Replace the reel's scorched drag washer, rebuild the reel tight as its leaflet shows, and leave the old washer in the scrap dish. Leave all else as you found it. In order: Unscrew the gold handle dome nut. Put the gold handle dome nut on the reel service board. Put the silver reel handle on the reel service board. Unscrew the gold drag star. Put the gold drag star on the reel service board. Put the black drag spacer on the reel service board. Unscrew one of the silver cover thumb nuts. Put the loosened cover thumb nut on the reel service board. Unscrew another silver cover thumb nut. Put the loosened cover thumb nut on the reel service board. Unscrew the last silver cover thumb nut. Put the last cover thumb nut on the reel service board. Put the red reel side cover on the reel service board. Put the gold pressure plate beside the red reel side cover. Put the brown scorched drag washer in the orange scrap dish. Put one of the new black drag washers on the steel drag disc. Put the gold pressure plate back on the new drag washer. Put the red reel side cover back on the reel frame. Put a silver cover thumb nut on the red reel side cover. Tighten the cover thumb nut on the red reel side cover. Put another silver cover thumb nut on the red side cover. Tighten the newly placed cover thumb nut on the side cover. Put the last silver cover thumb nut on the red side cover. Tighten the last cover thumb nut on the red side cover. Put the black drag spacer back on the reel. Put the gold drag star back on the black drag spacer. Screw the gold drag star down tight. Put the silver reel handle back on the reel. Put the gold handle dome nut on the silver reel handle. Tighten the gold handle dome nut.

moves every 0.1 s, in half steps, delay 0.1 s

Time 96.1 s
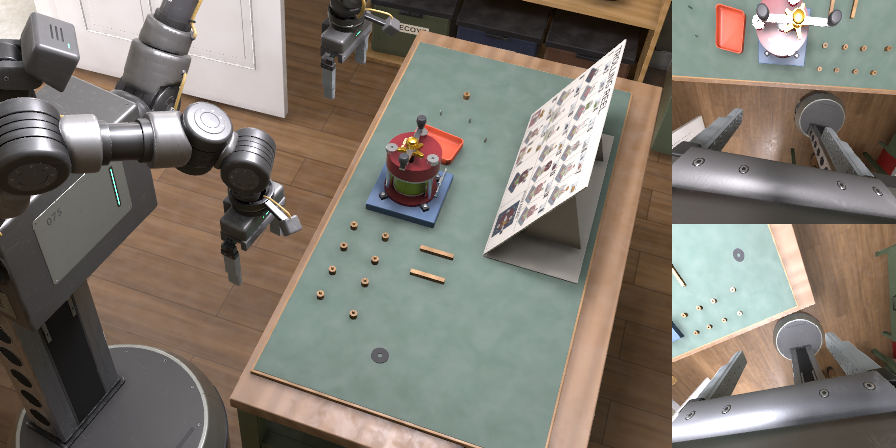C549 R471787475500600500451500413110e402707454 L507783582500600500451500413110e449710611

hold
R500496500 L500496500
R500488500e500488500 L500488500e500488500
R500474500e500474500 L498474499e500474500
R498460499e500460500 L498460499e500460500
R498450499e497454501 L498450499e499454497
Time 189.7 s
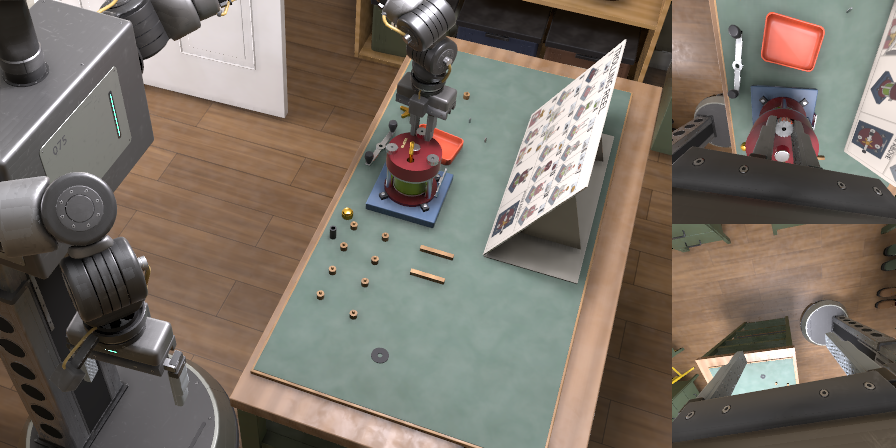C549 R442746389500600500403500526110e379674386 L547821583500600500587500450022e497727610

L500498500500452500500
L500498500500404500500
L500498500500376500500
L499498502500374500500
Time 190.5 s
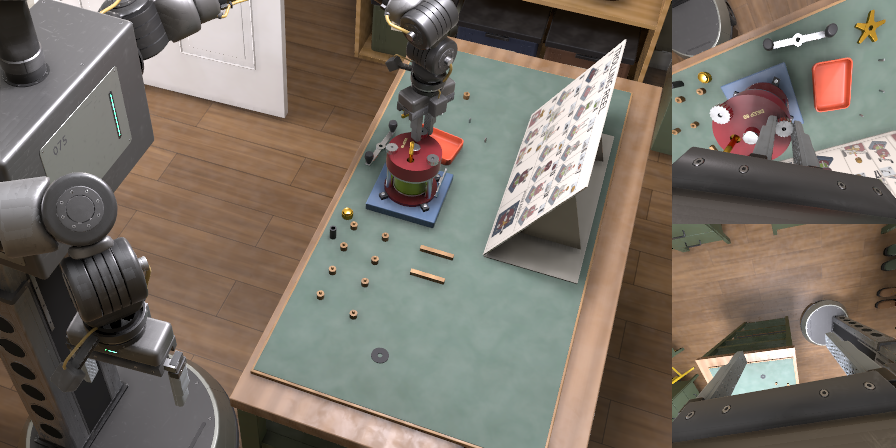C549 R442746389500600500403500526110e379674386 L547820583500600500572500569022e497732612

L500498500500372500500
L500498500500372500500e498488499
L500498500500374500500
L500498500500374500500e501498498
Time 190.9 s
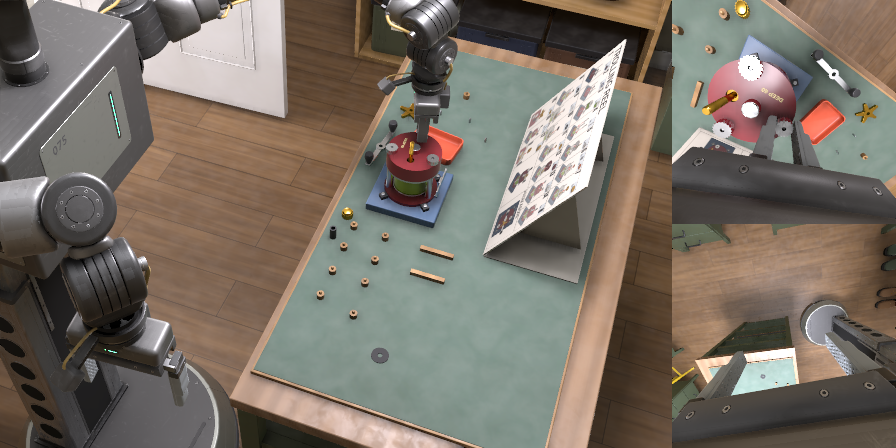C549 R442746389500600500403500526110e379674386 L547820583500600500482500598022e497733612

L500498500500374500500e499500502
L500498500500372500500e499498502
L500498500500372500500e500498500
L500498500500372500500
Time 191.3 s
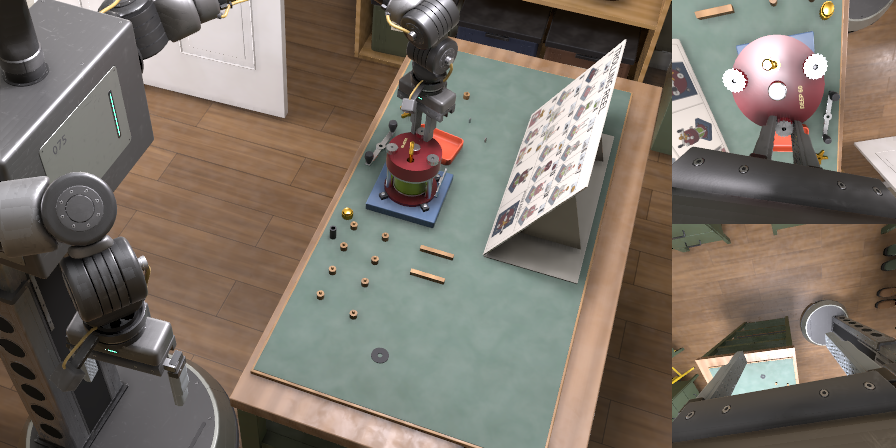C549 R442746389500600500403500526110e379674386 L547820583500600500419500558022e497733612

L500498500500374500500e500498500
L500498500500374500500
L500498500500374500500e497492501
L500498500500372500500
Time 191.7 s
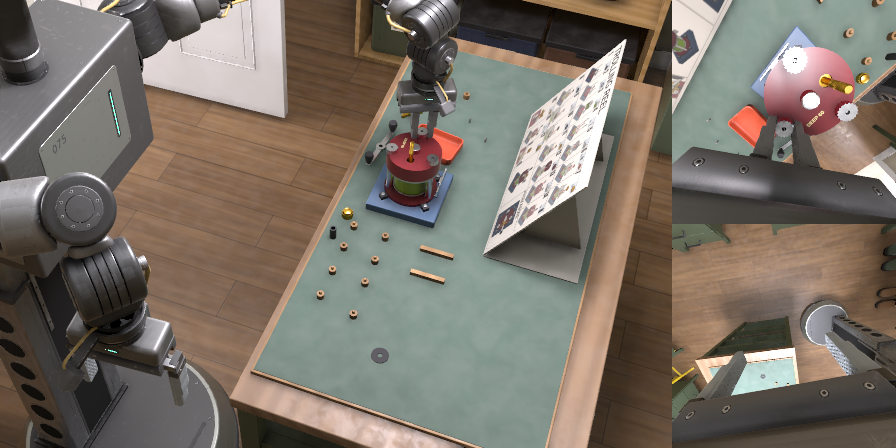C549 R442746389500600500403500526110e379674385 L547820583500600500403500475022e497733612

L500498500500374500500e500498500
L500498500500372500500e499496502
L500498500500374500500
L500498500500374500500e501500498
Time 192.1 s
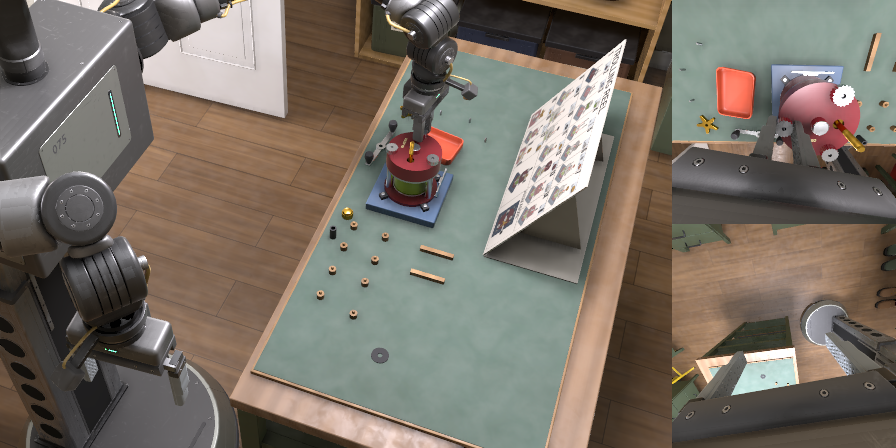C549 R442746389500600500404500526110e379674385 L547820583500600500457500410022e497733612

L500498500500372500500
L500498500500380500511e499502502
L500498500500420500500
hold
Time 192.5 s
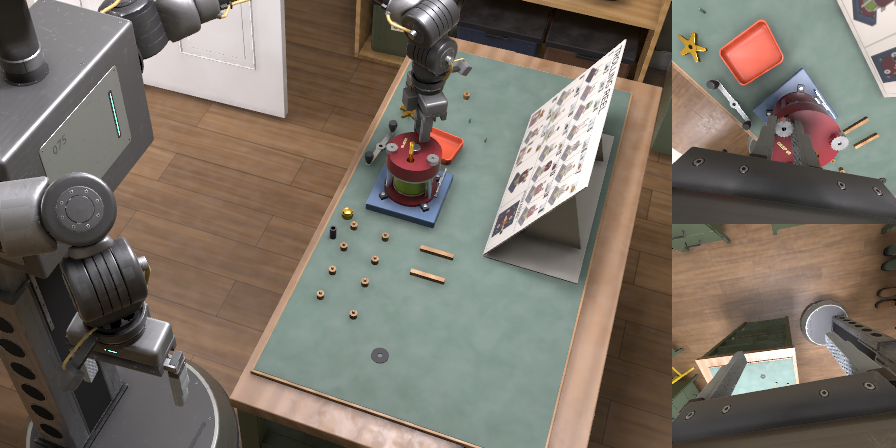C549 R442746389500600500403500526110e379674385 L547820583500600500537500407027e497734613

L500498500500494500500
hold
L500500500
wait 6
L500500500500548500500
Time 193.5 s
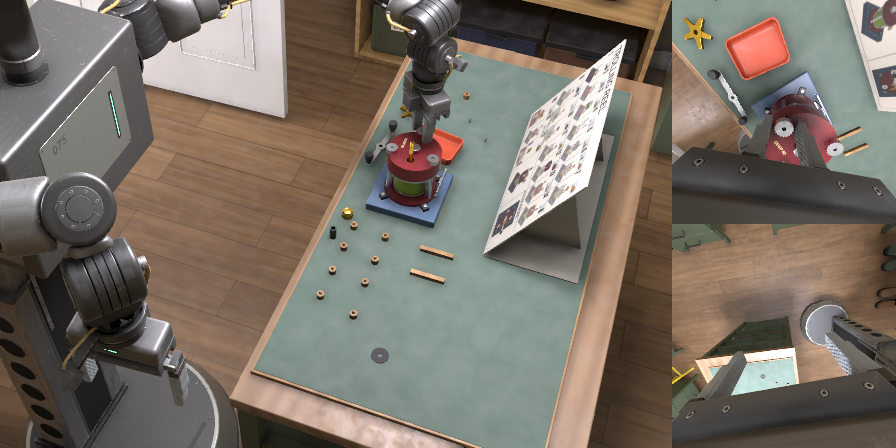C549 R442746389500600500403500526110e379674385 L547820583500600500543500410033e497734613

L500500500500596500500
L498500499500622500500
L498500499500626500500e501482494
L500500500500628500500
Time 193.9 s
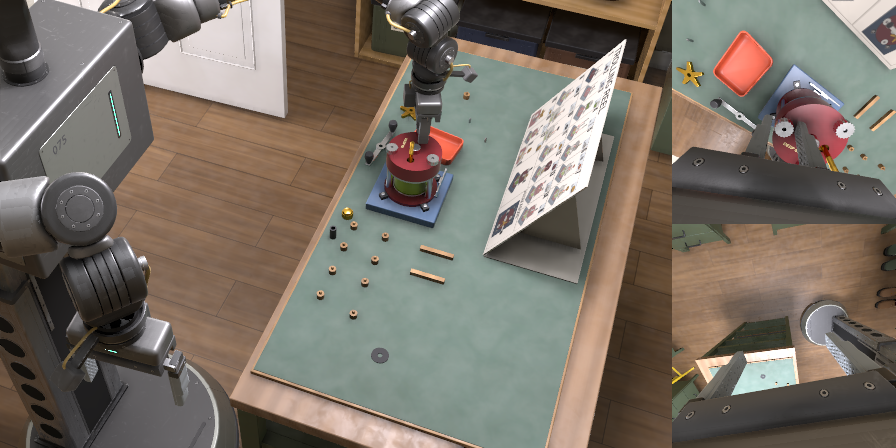C549 R442746389500600500403500526110e379674385 L547820583500600500482500402033e497732612

L500500500501626498500
L499500502500626500500e498478495
L499500502500626500500e499488497
L500498500500628500500
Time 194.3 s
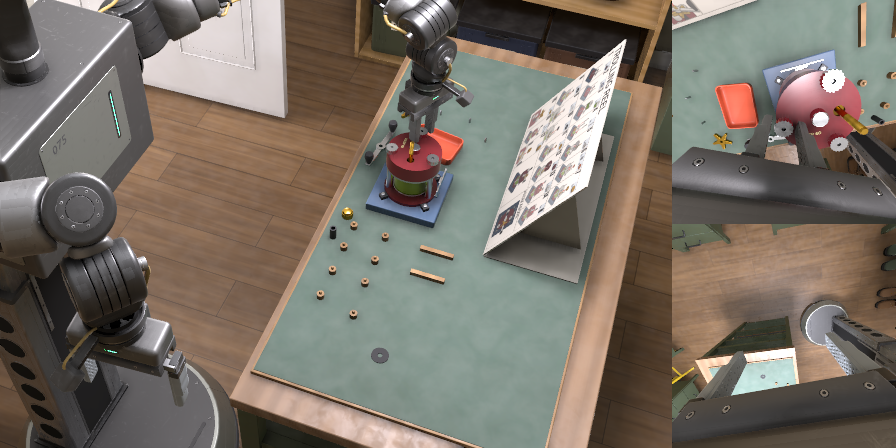C549 R442746389500600500403500526110e379674385 L547820583500600500419500441033e497729611

L500500500500626500500e499502502
L500500500500626500500
L500500500500626500500e499502502
L501498498500628500500
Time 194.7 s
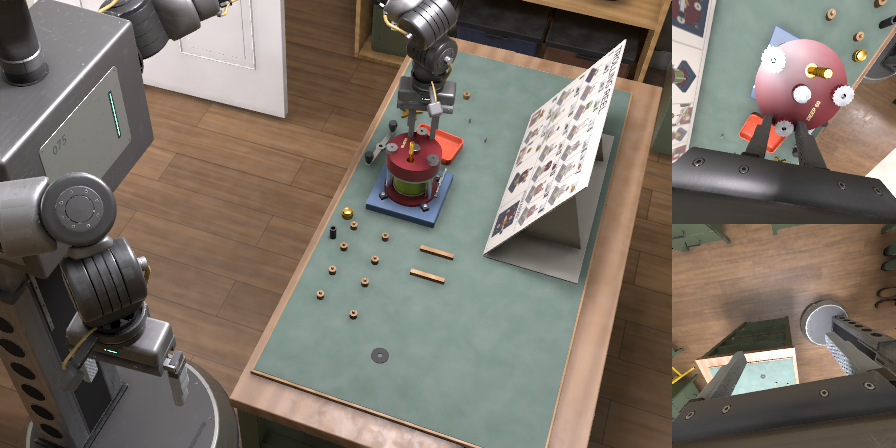C549 R442746389500600500403500526110e379674385 L547820584500600500403500524033e497728611

L500500500500626500500e498504504
L500500500500626500500
L499500502500626500500e497502505
L500498500500628500500
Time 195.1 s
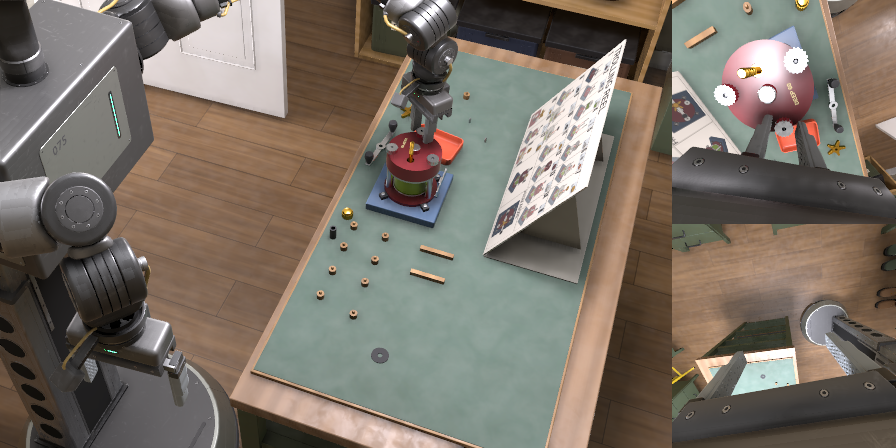C549 R442746389500600500403500526110e379674386 L547820583500600500455500589033e497728611

L498500499500628500500e497502505
L498500499500626500500
L500500500500626500500e497504505
L500500500500626500500
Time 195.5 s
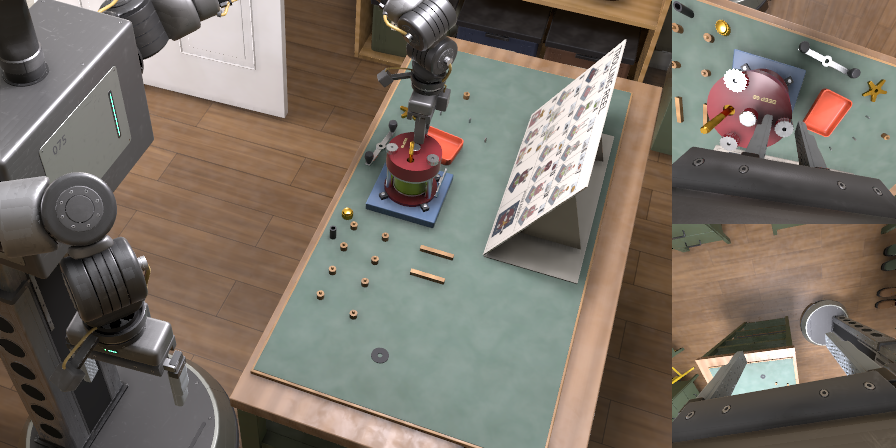C549 R442746389500600500403500526110e379674385 L547820583500600500540500592033e497728611

L500500500500626500500e498502504
L500500500500628500500
L500500500500626500500e498502504
L500500500500626500500
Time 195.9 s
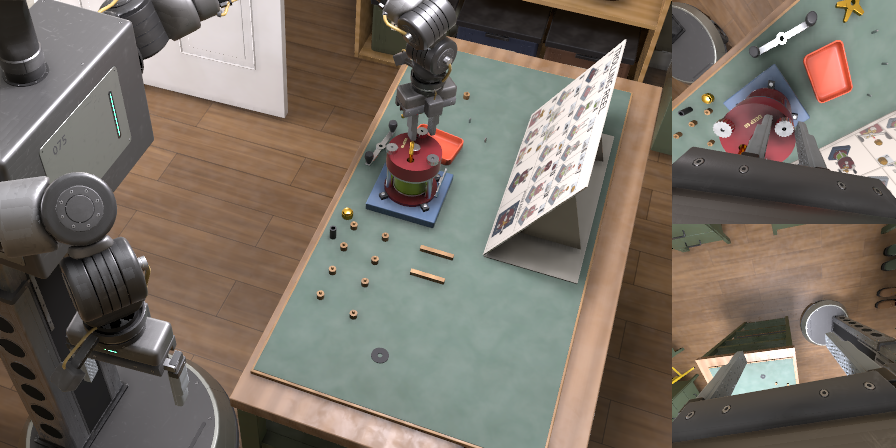C549 R442746389500600500403500526110e379674386 L547820583500600500596500528033e497728611

L500500500500618500480
L500498500500578500500
hold
L500500500500506500500
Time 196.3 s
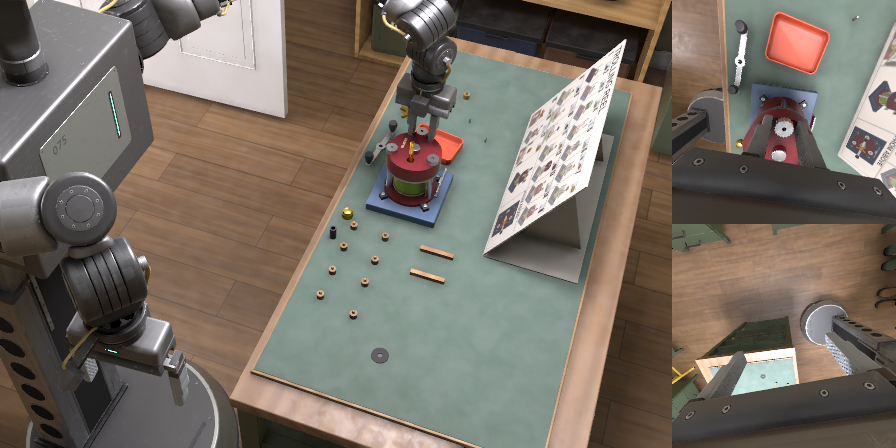C549 R442746389500600500403500526110e379674386 L547820583500600500589500455026e497727610

hold
hold
L500500500500452500500
L500500500500402500500
L500500500500374500500
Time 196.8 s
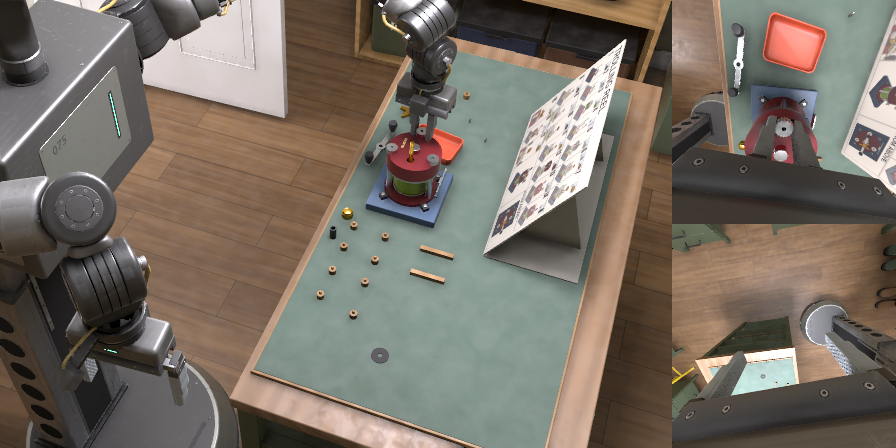C549 R442746389500600500403500526110e379674386 L547820583500600500596500471022e497728611

L500500500499374502500
L500500500500374500500
L500500500500374500500
L500500500500372500500e500514504
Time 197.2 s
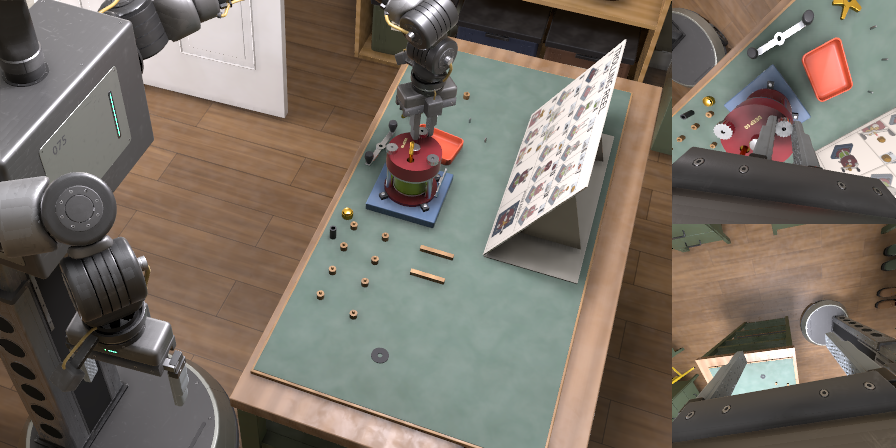C549 R442746389500600500403500526110e379674386 L547820583500600500590500544022e497731612

L500500500500372500500e499500502
L500500500500374500500
L500500500500374500500e500498500
L500500500500374500500
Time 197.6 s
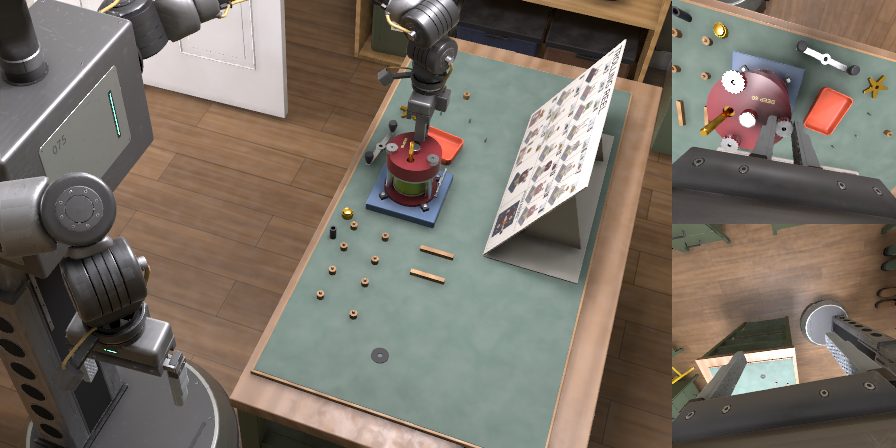C549 R442746389500600500403500526110e379674385 L547820583500600500513500599022e497733612

L500500500500374500500e499498502
L500500500500372500500e497494501
L500500500500372500500
L500500500500374500500e500502500
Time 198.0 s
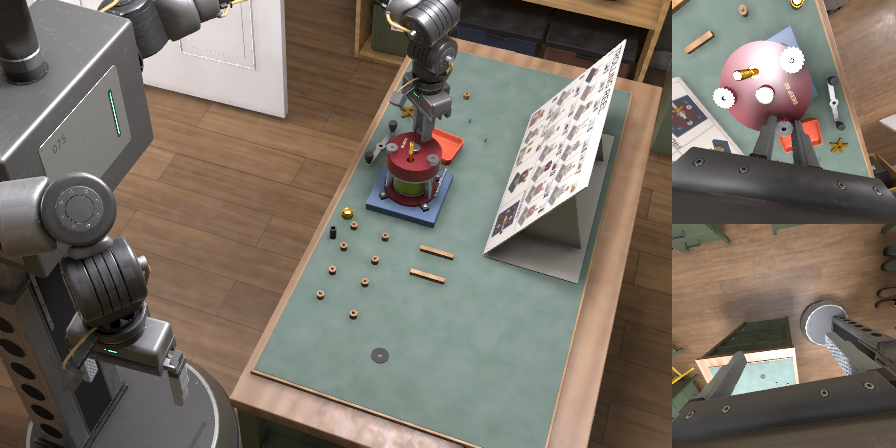C549 R442746389500600500403500526110e379674385 L547820583500600500441500581022e497733612

L500500500500374500500
L500500500500374500500e501496498
L500500500500372500500
L500500500500372500500e497490501
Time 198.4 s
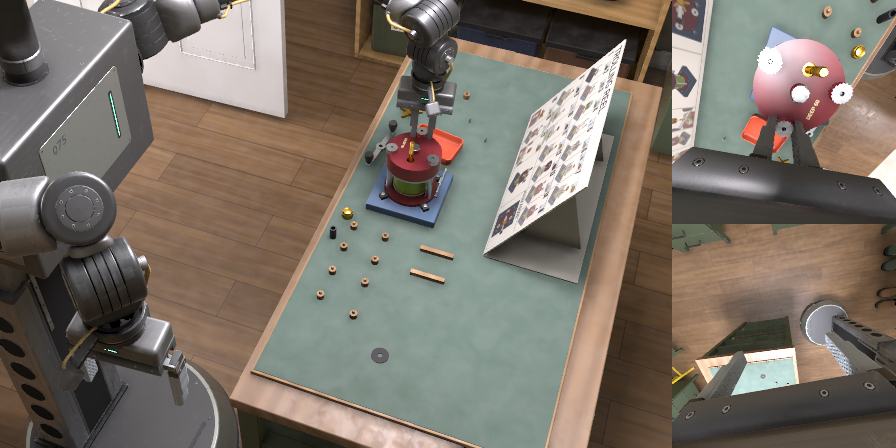C549 R442746389500600500403500526110e379674385 L547820583500600500400500507022e497733612

L500500500500374500500
L500500500500374500500e501496498
L500500500500374500500e499498502
L500500500500374500500e500498500
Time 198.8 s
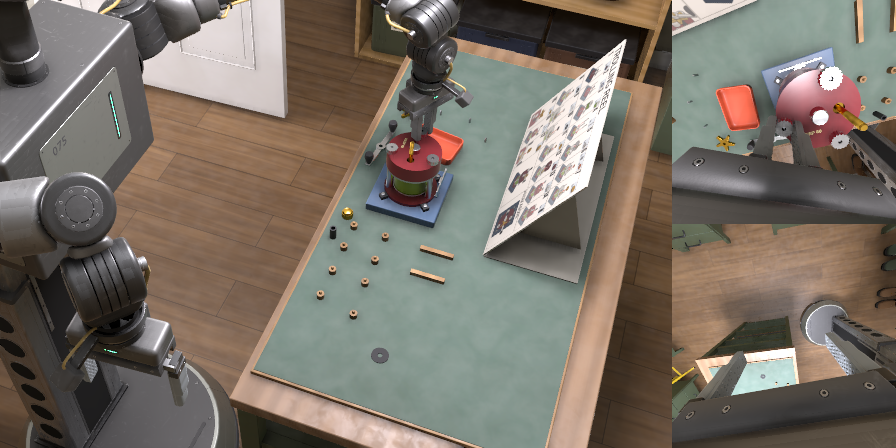C549 R442745389500600500403500526110e379674385 L547820583500600500438500421022e497732612

L500500500500372500500e501500498
L500500500500372500500
L500500500500382500510
L500500500500422500500
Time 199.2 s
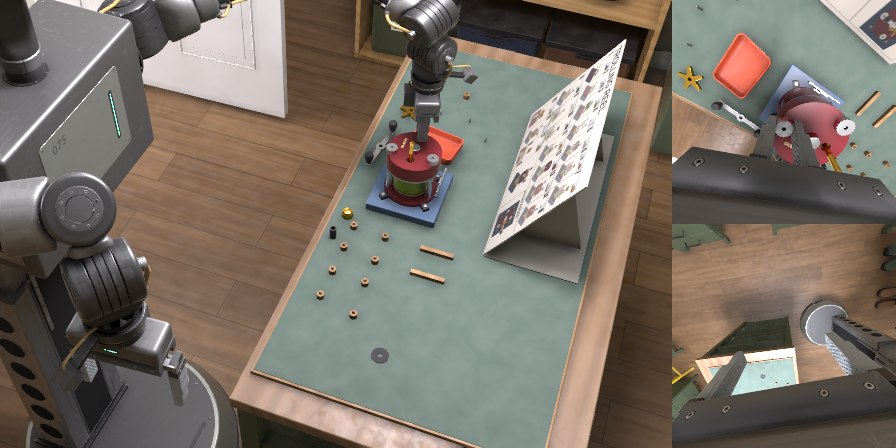C549 R442746389500600500403500526110e379674385 L547820583500600500521500402022e497734613

hold
L500500500500494500500
hold
hold
L498500499500548500500e498486499
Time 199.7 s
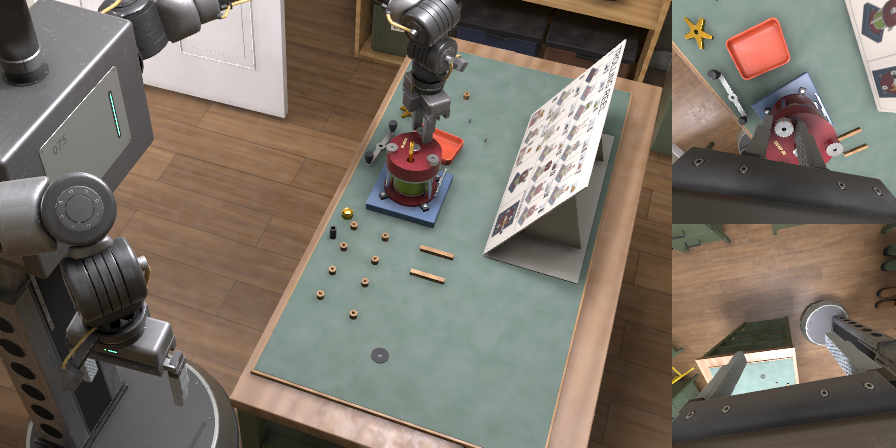C549 R442746389500600500403500526110e379674385 L547820583500600500544500410032e497735613

L500500500500596500500
L500498500500624500500
L500498500500626500500
L500500500500626500500e501482494
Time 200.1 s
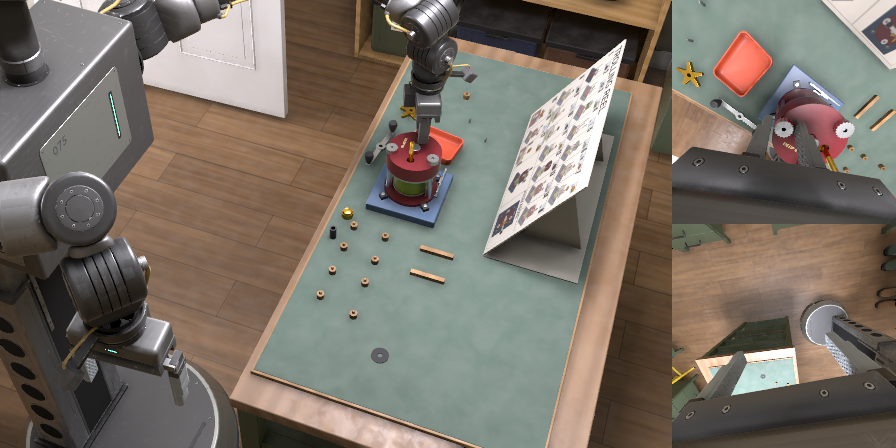C549 R442746389500600500403500526110e379674386 L547820583500600500493500400032e497732612

L499500502500626500500
L500500500500626500500
L498500499500626500500
L498498499500626500500
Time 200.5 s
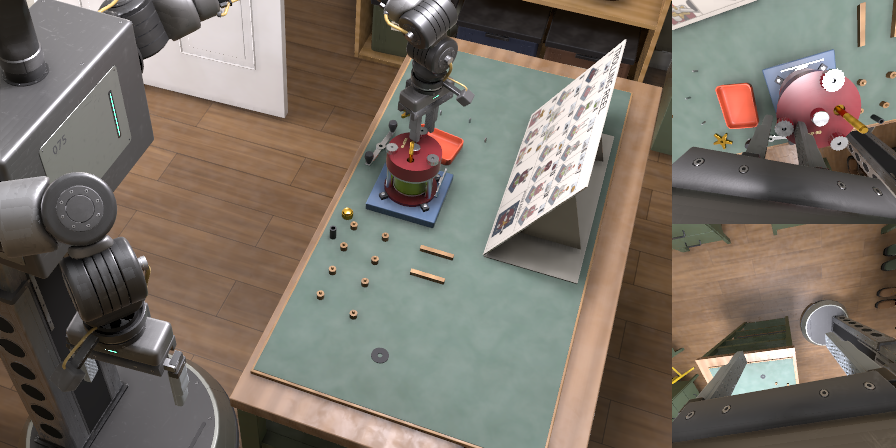C549 R442746389500600500404500526110e379674385 L547820583500600500419500441032e497729611

L499498502500626500500e499500502
L500500500501626498500
L499502502501626498500e497504505
L500500500500628500500
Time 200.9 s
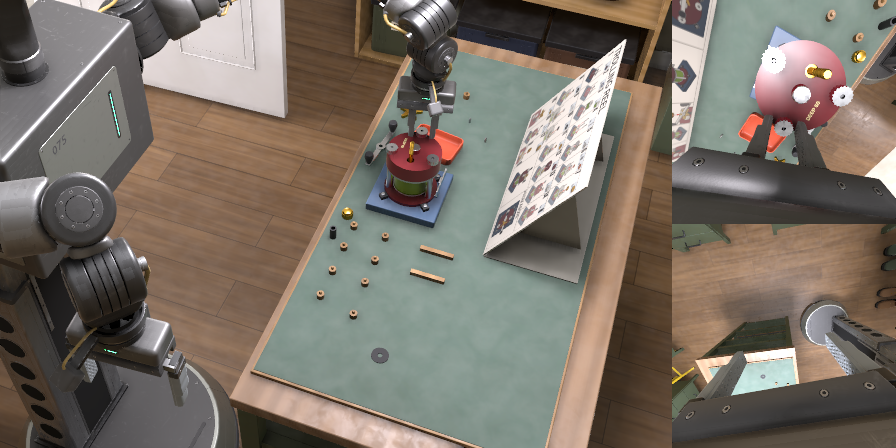C549 R442746389500600500403500526110e379674385 L547820583500600500403500523032e497728611

L500500500500626500500e499502502
L501498498500626500500
L500500500500626500500e502506501
L500498500500628500500
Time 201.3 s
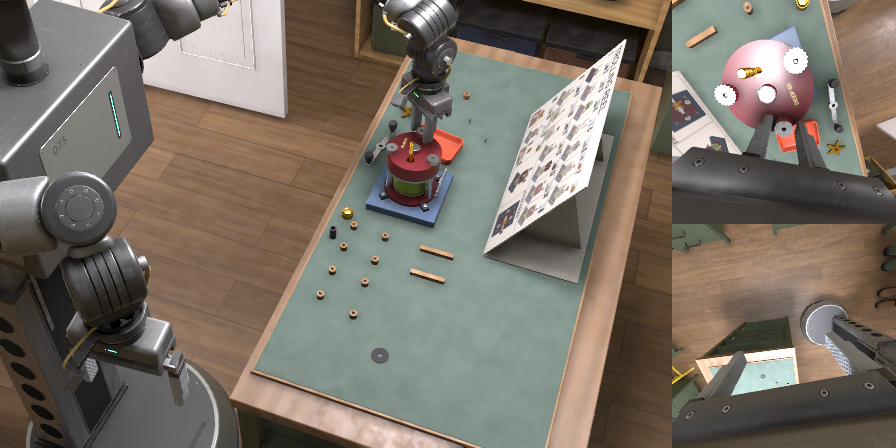C549 R442746389500600500403500526110e379674385 L547820583500600500465500594032e497728611

L499500502500626500500e498502504
L500500500500626500500
L500500500500626500500e499504502
L500500500500628500500
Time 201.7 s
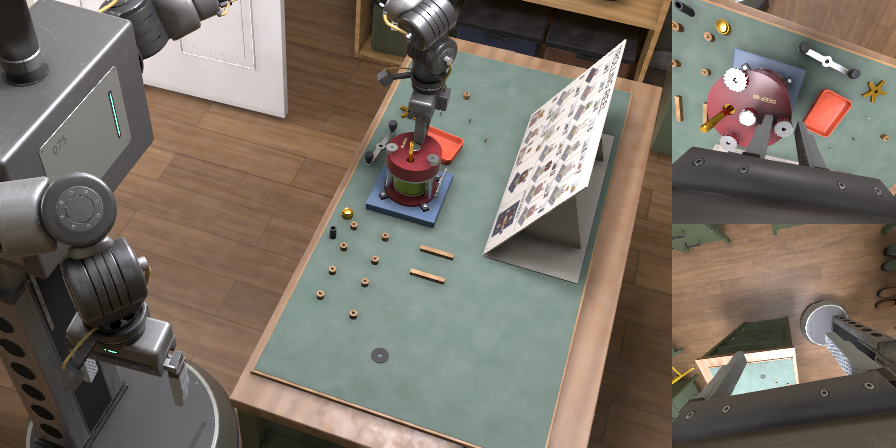C549 R442746389500600500403500526110e379674385 L547820583500600500539500592032e497728611

L499500502500626500500e497502505
L498500499500628500500
L498500499500626500500e498502504
L501500498500626500500
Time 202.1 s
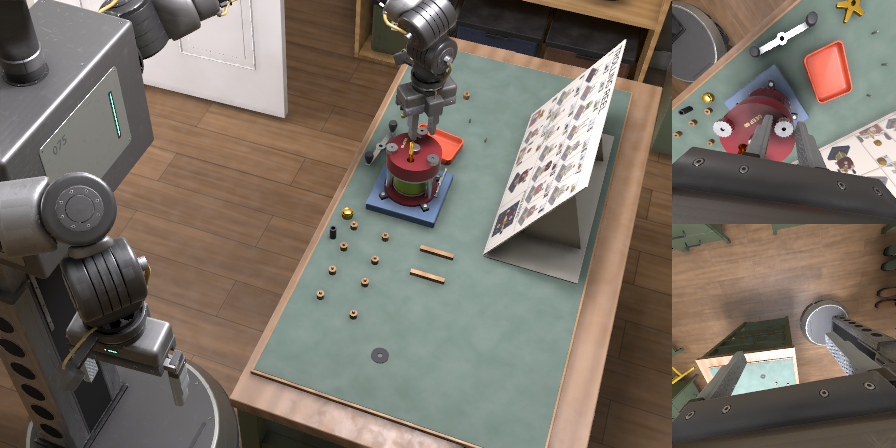C549 R442746389500600500403500526110e379674386 L547820584500600500596500528032e497728611

L502500501500618500481
L500498500500578500500
L500498500500532500500
hold
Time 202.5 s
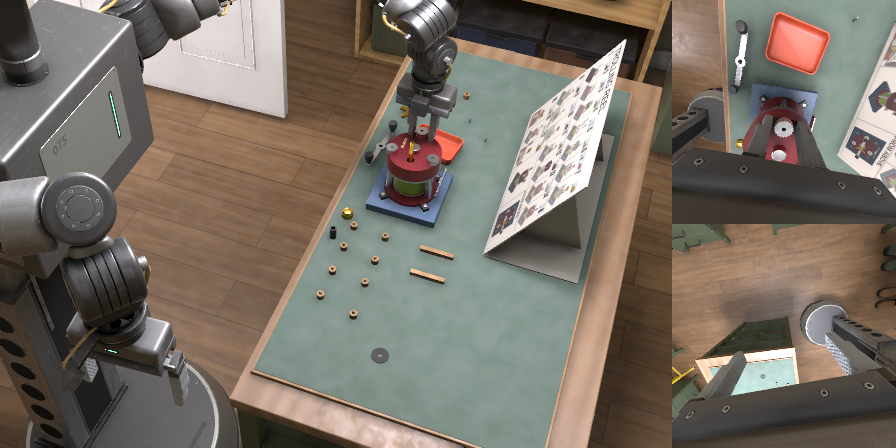C549 R442746389500600500403500526110e379674386 L547820583500600500588500453022e497726610

hold
hold
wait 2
L500500500500452500500
L500500500500404500500
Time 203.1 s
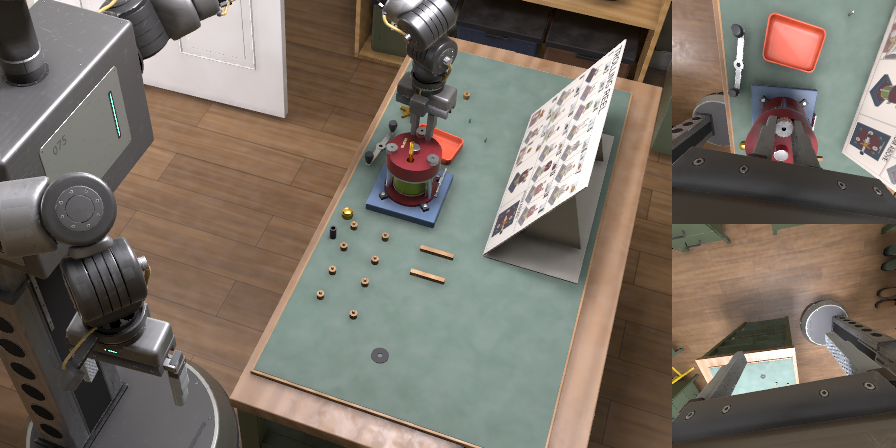C549 R442746389500600500403500526110e379674386 L547820583500600500588500453022e497727610

L500500500500376500500
L500500500500374500500
L500500500500374500500
L500500500500374500500
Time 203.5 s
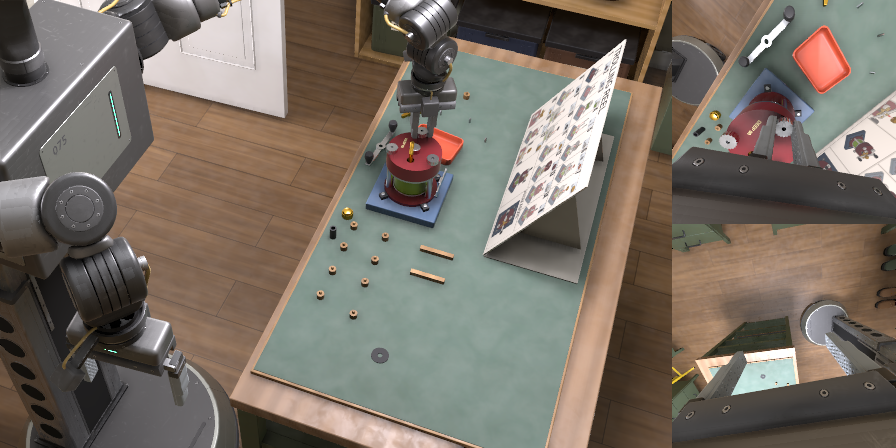C549 R442746389500600500403500526110e379674386 L547820583500600500597500524022e497730611

L500500500500374500500e498506504
L500500500500374500500
L500500500500374500500e498500504
L500500500500374500500e499498502
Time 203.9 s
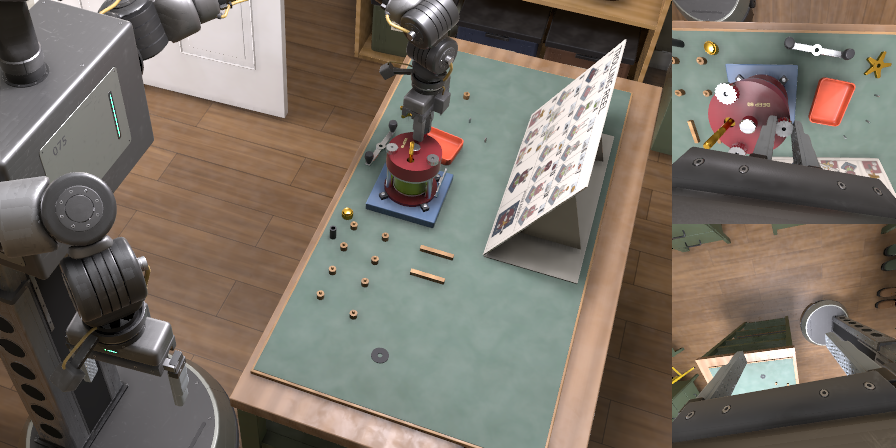C549 R442746389500600500403500526110e379674386 L547820583500600500534500594022e497733612

L500500500500374500500
L500500500500374500500e499500502
L500500500500372500500
L500500500500374500500e501496498
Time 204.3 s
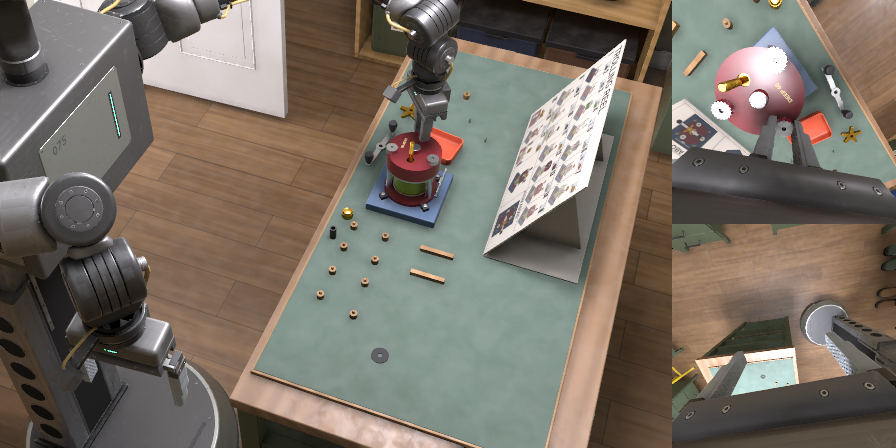C549 R442746389500600500403500526110e379674385 L547820583500600500460500592022e497733612

L500500500500374500500e501498498
L500500500500374500500e501498498
L500500500500372500500e500500500
L500500500500374500500
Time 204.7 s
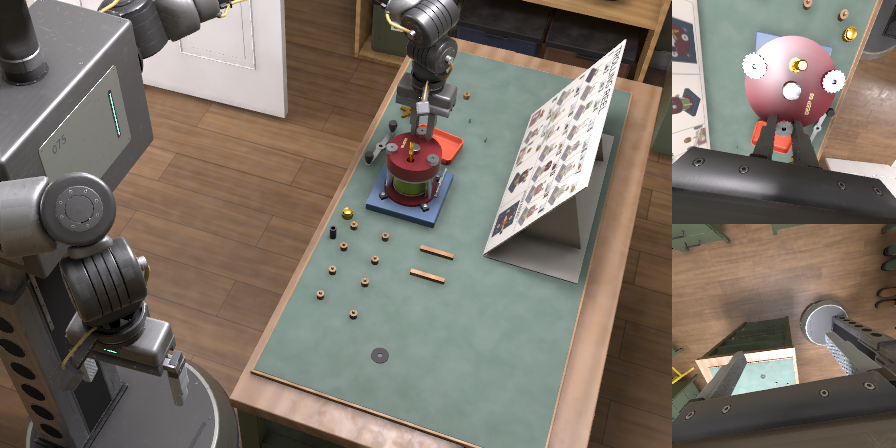C549 R442746389500600500403500526110e379674385 L547820583500600500404500528022e497733612

L500500500500374500500e501498498
L500500500500372500500
L500500500500374500500e497492501
L500500500500374500500
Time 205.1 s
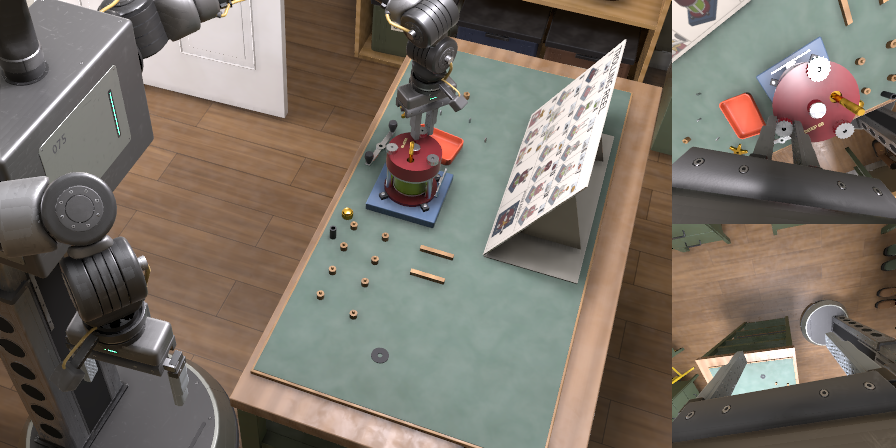C549 R442746389500600500403500526110e379674385 L547820583500600500417500445022e497733612

L500500500500374500500e501500498
L500500500500374500500e499498502
L500500500500374500500
L500500500500382500511
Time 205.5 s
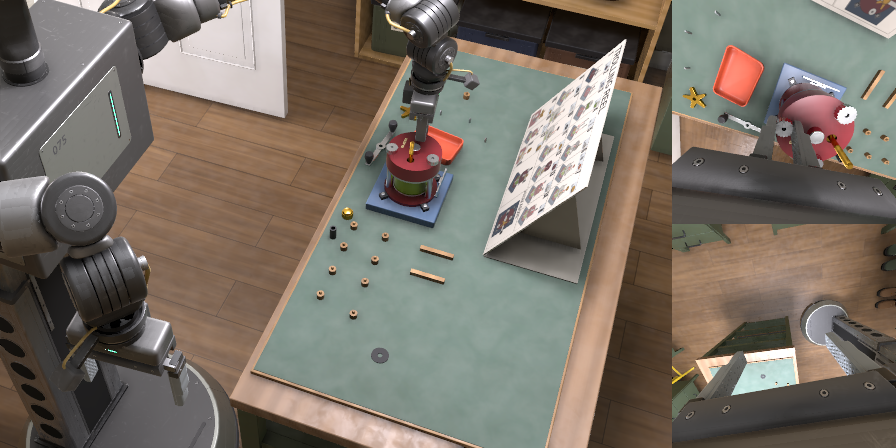C549 R442745389500600500403500526110e379674385 L547820583500600500489500401022e497733612

L500500500500422500500
L500500500500466500500
hold
hold
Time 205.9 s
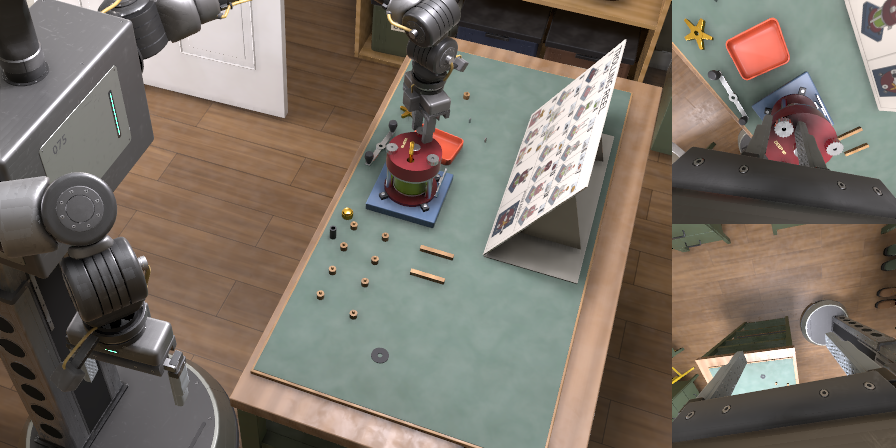C549 R442746389500600500403500526110e379674385 L547820583500600500543500410033e497735613

hold
L498500499500548500500e497486501
L500500500500594500500
L500498500500620500500
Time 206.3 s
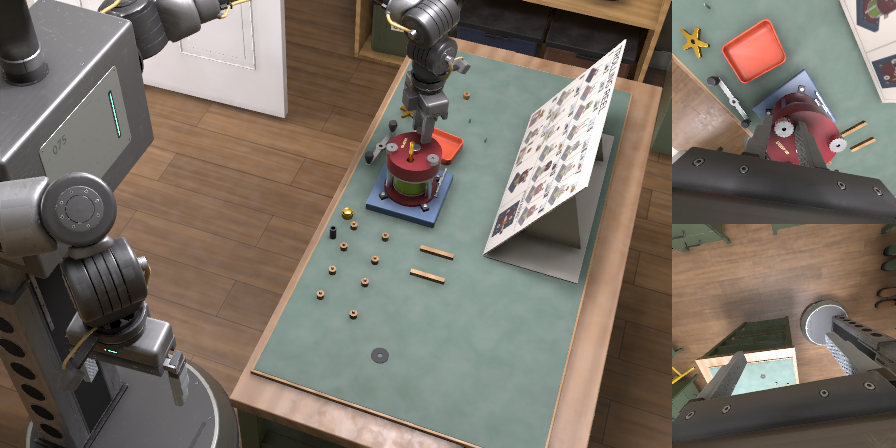C549 R442746389500600500403500526110e379674385 L547820583500600500525500403033e497734613

L500498500500620500500
L498500499500622500500e500482496
L500500500500624500500
L499500502500622500500
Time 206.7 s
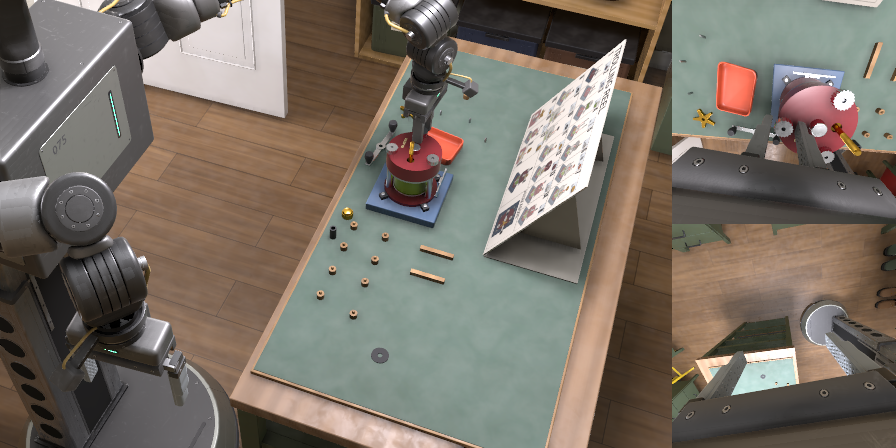C549 R442745389500600500404500526110e379674385 L547820583500600500445500417033e497731612

L499500502500622500500
L500500500500620500500
L501498498500622500500e498496499
L498498499500622500500
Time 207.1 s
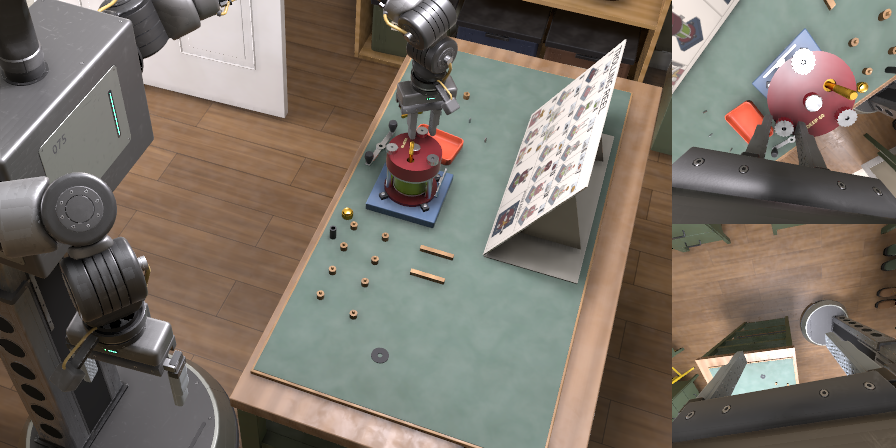C549 R442746389500600500403500526110e379674385 L547820583500600500401500485033e497728611

L500500500500622500500e498504504
L500500500500622500500
L499500502500622500500e499500502
L500500500500624500500e499502502
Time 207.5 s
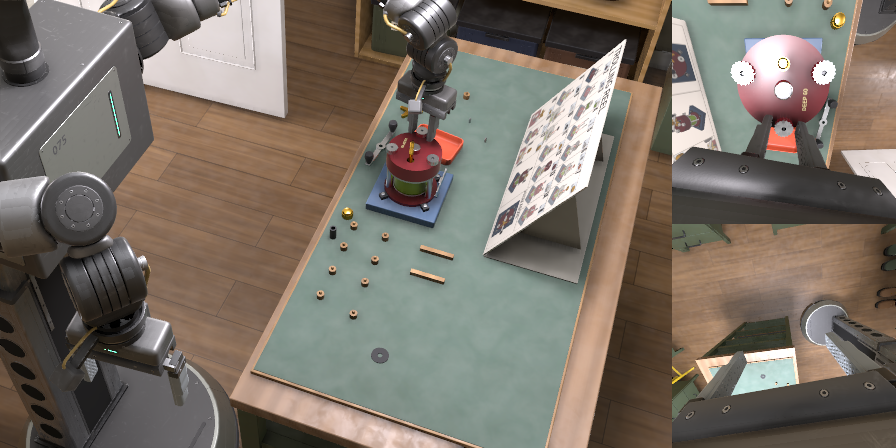C549 R442746389500600500403500526110e379674386 L547820583500600500430500571033e497728611

L500500500500622500500
L500500500500620500500e499502502
L500498500500622500500
L500500500500622500500e498502504
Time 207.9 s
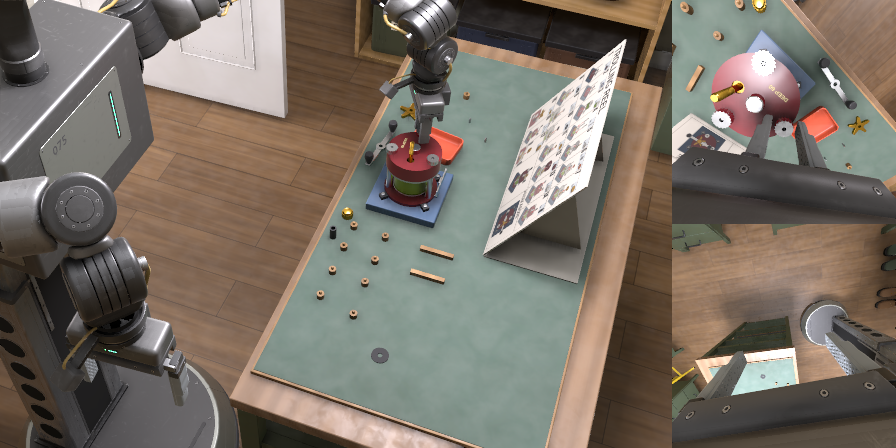C549 R442746389500600500403500526110e379674386 L547820583500600500496500600033e497728611

L500500500498622499500
L499500502500622500500e497502505
L500500500500614500480
L498500499500576500500
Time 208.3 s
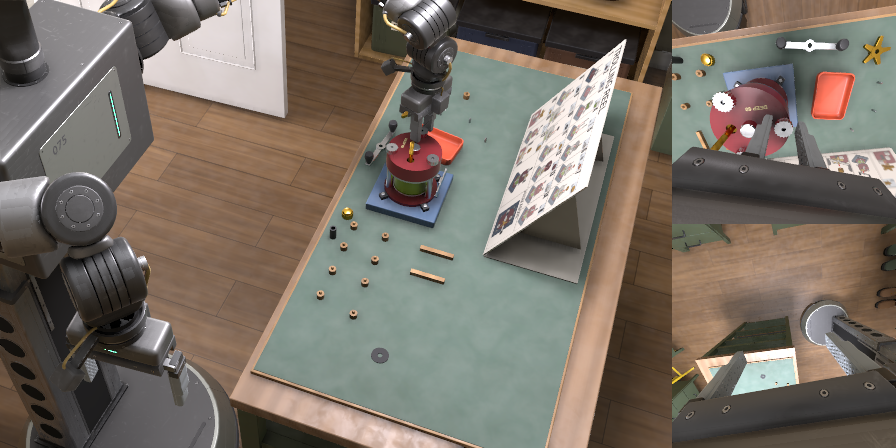C549 R442746389500600500403500526110e379674386 L547820584500600500572500570033e497728611

hold
hold
hold
hold
L500496500500454500500
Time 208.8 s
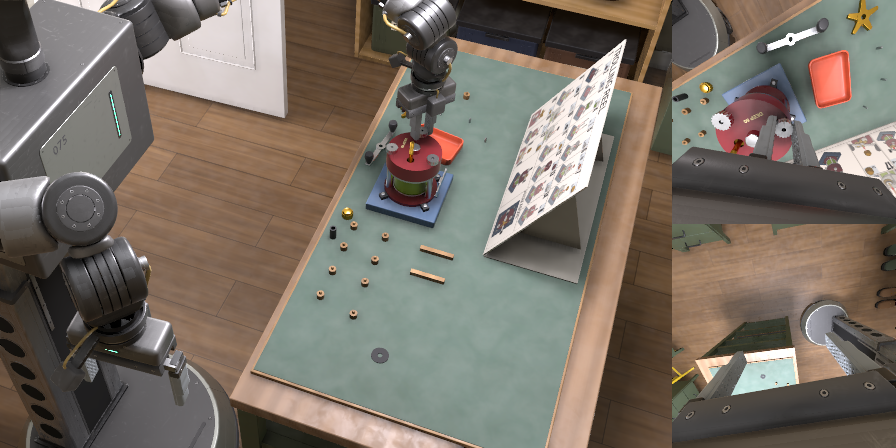C549 R442746389500600500403500526110e379674386 L547820583500600500586500551022e497727611

L500494500500406500500
L500494500500380500500
L500494500500378500500
L500494500500378500500
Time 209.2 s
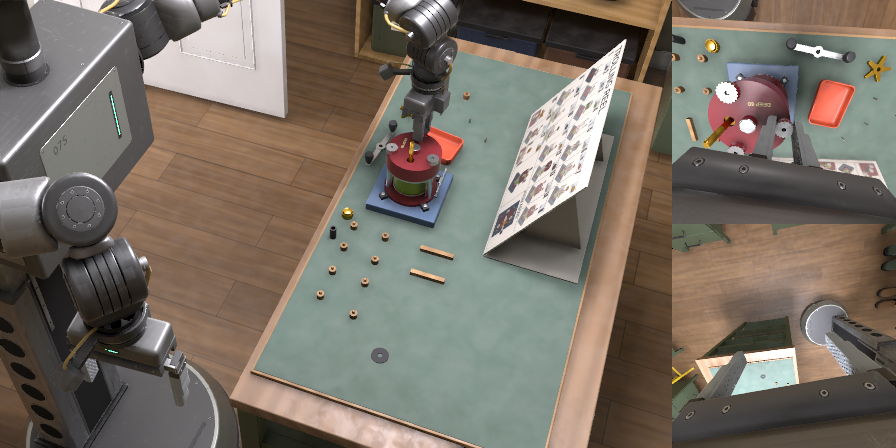C549 R442746389500600500403500526110e379674386 L547820583500600500541500591022e497730612

L500494500500378500500
L500494500500380500500e500498500
L500494500500378500500
L500494500500378500500e498490499
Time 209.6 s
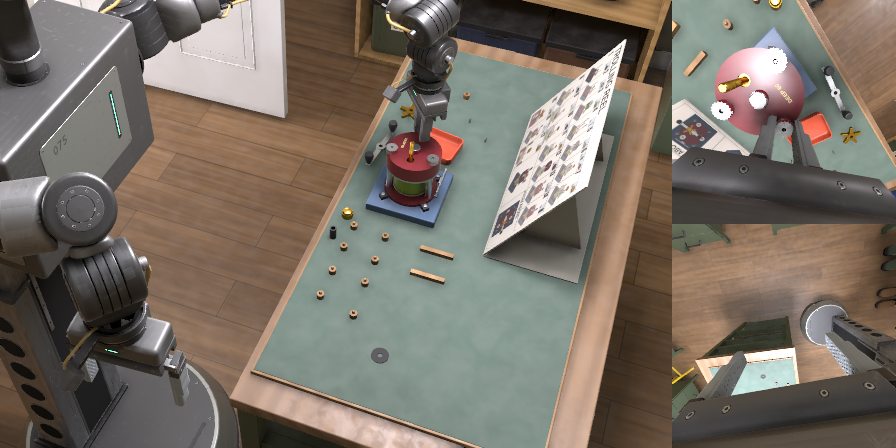C549 R442745389500600500404500526110e379674385 L547820583500600500460500592022e497733613

L500494500500378500500
L500494500500378500500e501498498
L499494502500378500500e500494500
L499494502500378500500
